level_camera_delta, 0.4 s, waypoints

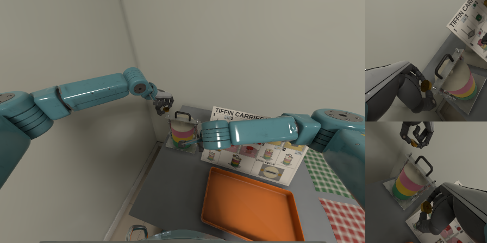R 76 439 294, 0 100 0, 9 0 100, 14, tips 17 26 106, 18 65 107, 6 45 64. L -80 391 445, 0 100 -1, -57 -1 -82, 13, tips 18 -27 107, 17 -65 108, 6 -45 64. Base. Head 0 46. Camera 629, 0 72 69, 100 0 0

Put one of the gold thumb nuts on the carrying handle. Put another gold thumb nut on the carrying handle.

R487453564500493500496t500501499i501496498m500500500 L505519514501500500487t500499499i501505498m500500500 B500500500 E501500
